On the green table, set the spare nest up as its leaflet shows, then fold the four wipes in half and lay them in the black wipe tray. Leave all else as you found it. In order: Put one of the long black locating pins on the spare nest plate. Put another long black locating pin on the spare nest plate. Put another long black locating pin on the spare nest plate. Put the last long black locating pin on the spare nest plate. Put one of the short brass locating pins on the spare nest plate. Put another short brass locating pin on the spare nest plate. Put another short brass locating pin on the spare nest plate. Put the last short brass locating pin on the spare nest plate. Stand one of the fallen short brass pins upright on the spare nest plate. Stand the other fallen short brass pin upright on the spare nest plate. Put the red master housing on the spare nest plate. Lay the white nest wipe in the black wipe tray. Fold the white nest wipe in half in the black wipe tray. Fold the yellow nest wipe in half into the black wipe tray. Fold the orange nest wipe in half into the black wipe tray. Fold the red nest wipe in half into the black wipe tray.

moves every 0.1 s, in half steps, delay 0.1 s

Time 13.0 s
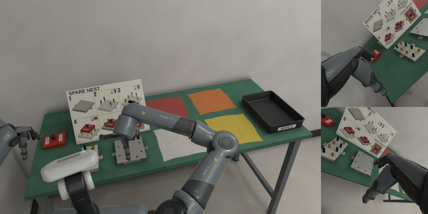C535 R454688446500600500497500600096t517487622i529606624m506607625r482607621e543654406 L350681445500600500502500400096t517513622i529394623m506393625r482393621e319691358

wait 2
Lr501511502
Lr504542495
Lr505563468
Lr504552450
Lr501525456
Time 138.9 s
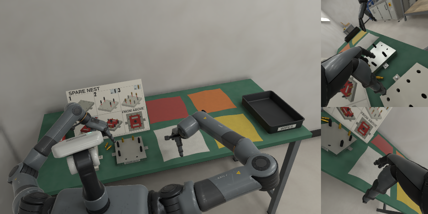C535 R507714472500600500480500598096t517487622i529606623m506607625r482607621e568656380 L413717491506600498400506497070t517512622i529395624m506456575r487460567e347699420

Lt500489501i499509501
Lt500483502i499515501
L501500502499502503500t500483501i499514501
L502500504497504503500t500486500i499512500
L505500507497504503500t500488500i499512500
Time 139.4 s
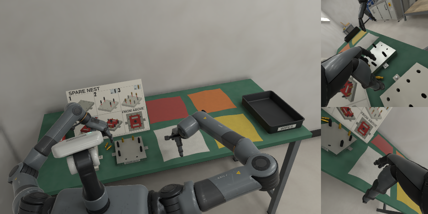C535 R507714472500600500480500598096t517487622i529606623m506607625r482607621e568656380 L413717491505600497400505498046t517496624i527410625m506456575r487460567e348698421

L505502507497504503500t500487500i499511500
L503502507497506503500t500488500i499512500
L503502507495506504500t500491500i499512500
L506502508496506506500t500493500i499512500
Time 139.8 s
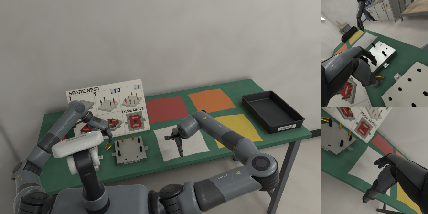C535 R507714472500600500480500598096t517487622i529606623m506607625r482607621e568656380 L414718492503600495400503502027t517483624i526423625m506456575r487460567e350697424

L507500510496508506500t500493500i500506500
L507500510496508506500t500496500i500505500
L506502508494508507500i500505499m500500499r500500499
L504502509494508507500i500503500
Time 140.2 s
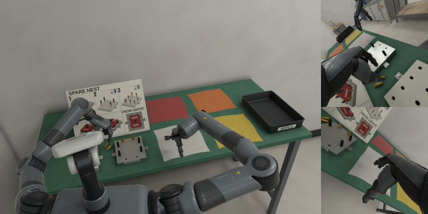C535 R507714472500600500480500598096t517487622i529606623m506607625r482607621e568656380 L415718494498600491400499507013t517475624i525433625m506456575r487460567e355695427

L507502510495506504500i500502500
L507502510496506506500t500495499i500505499m500500499r500500499
L505502511496508506500t500499500i500500499m500500501r500500501
L504502509496508506500t499498500i500498500m500500501r500500501
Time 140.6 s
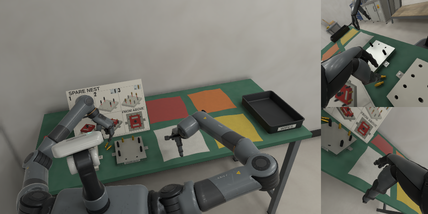C535 R507714472500600500480500598096t517487622i529606623m506607625r482607621e568656380 L416718496493599488401495513010t517473623i525438625m506456574r487460566e361692431

L506502508496508506500
L506502508496506506500
L504502509495506504500
L503504507497506503500
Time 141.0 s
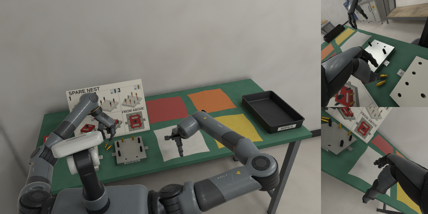C535 R507714472500600500480500598096t517487622i529606623m506607625r482607621e568656380 L417719498488598485402491518009t516471623i525436625m506456575r487460567e367689434

L502506506497504503500
L503506501499502503500
L501506502
hold
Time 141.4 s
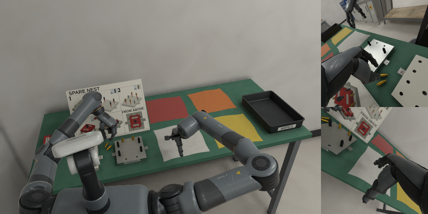C535 R507714472500600500480500598096t517487622i529606623m506607625r482607621e568656380 L418720500485597483403489522009t516471623i525436625m506456575r487460567e371687436

L500504500
hold
hold
hold
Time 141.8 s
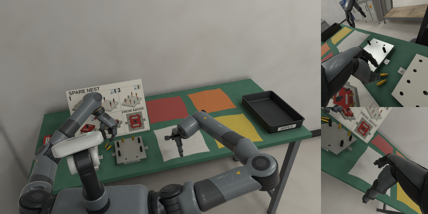C535 R507714472500600500480500598096t517487622i529606623m506607625r482607621e568656380 L417721500485597483403489522009t516471623i525436625m506456575r487460567e371687436

L498500501
L498502501498498501500
L497504503498494501500
L496504506500492500500
L492506508500488500500
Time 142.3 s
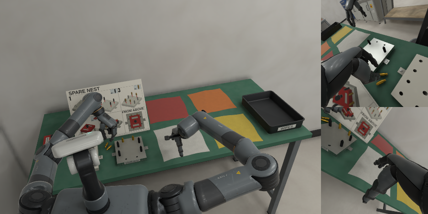C535 R507714472500600500480500598096t517487622i529606623m506607625r482607621e568656380 L417722500485597482402489519009t516471623i525436625m506456575r487460567e371687436

L491510508500486500500
L489510509500484500500
L489510509503484501500
L491510508503482501500
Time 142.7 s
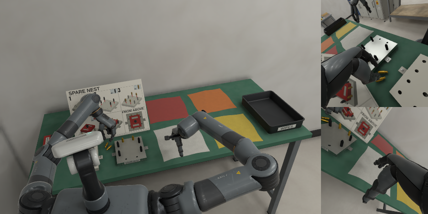C535 R507714472500600500480500598096t517487622i529606623m506607625r482607621e568656380 L415723502487597480401489510009t516471623i525436625m506456575r487460567e369688435

L491510508500482500500
L489510509500484500500
L489510511500484500500
L491512508500486500500
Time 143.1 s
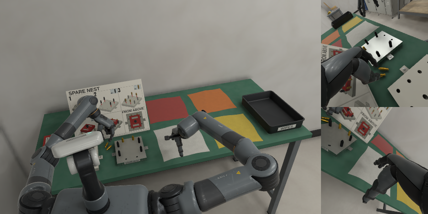C535 R507714472500600500480500598096t517487622i529606623m506607625r482607621e568656380 L413726504489597480401488497009t516471623i525436625m506456575r487460567e367690434

L493514505500488500500
L497518503500492500500
L499520503
L500518500
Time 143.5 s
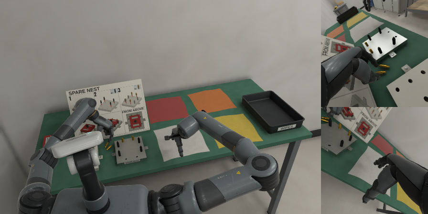C535 R507714472500600500480500598096t517487622i529606623m506607625r482607621e568656380 L412729506491597478401488488009t516471623i525436625m506456575r487460567e365693433

L500512500
hold
hold
hold
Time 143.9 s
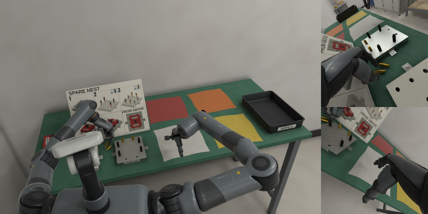C535 R507714472500600500480500598096t517487622i529606623m506607625r482607621e568656380 L412732506491597478401488488009t516471623i525436625m506456575r487460567e366693433

L500506500
L500510500
L500512500
L500512500
L499510498
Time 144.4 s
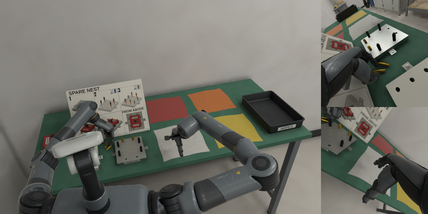C535 R507714472500600500480500598096t517487622i529606623m506607625r482607621e568656380 L412733506491597478401488488009t516471623i525436625m506456575r487460567e366694433

L499508498
L500506500
L500506500
hold
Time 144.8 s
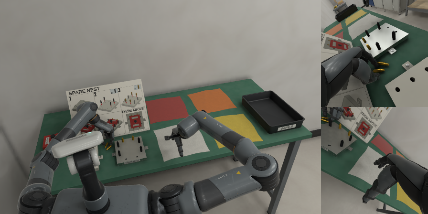C535 R507713472500600500480500598096t517487622i529606623m506607625r482607621e568656380 L412735506491597479401488488009t516471623i525437624m506456575r487460567e366695432

hold
Lt501495500i500503500
hold
Lt500496500
L496504500t500496500i500504500
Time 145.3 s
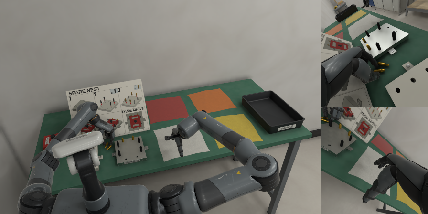C535 R507714472500600500480500598096t517487622i529606623m506607625r482607621e568656380 L412735506491597479401489488004t517467623i525438625m506456575r487460567e366695433

Lt500496500
Lt500496500i500505500
Lt500496500i500506500
Lt500498500i500504500
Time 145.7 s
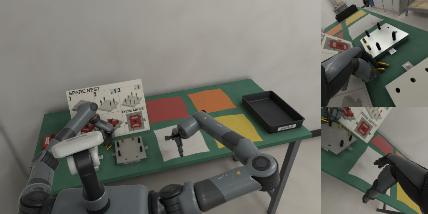C535 R507714472500600500480500598096t517487622i529606623m506607625r482607621e568656380 L412735506491597479401489488000t517464624i525440625m506456575r487460567e366695432

Lt500497499i499505498m500500499r500500499
Lt501493497i500508496m500500497r500500497
Lt501490496i499510495
Lm500500497r500500497
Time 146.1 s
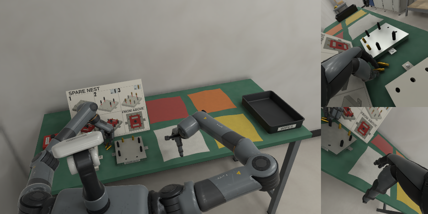C535 R507714472500600500480500598096t517487622i529606623m506607625r482607621e568656380 L412735506491597479401489488000t517463623i524442625m506456573r487460565e366695432

L498504501501498502500i499509497m500500497r500500497
L500502500502498504500m500500497r500500497
L500502500500500506500m500500497r500500497
L500504500500500506500m500500497r500500497
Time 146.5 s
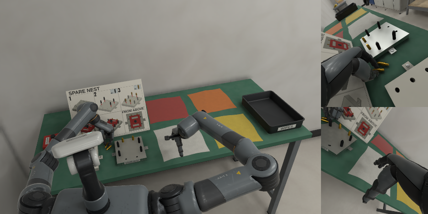C535 R507713472500600500480500598096t517487622i529606623m506607625r482607621e568656380 L412735506490597479402487487000t516462623i524443624m506456570r487460561e365695432

L500504500500500506500
L498504501500500506500t503491497m500500497r500499497
L498504501500500506500
Lm500500497
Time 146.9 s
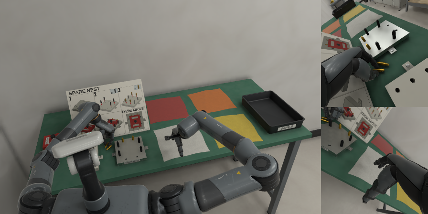C535 R507713472500600500480500598096t517487622i529606623m506607625r482607621e568656380 L412735506485597480402483487000t516462623i524443624m506456566r487459558e366694433

Lm500499498r500499499
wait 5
L498502501
L498500501
L498496501
L498494501
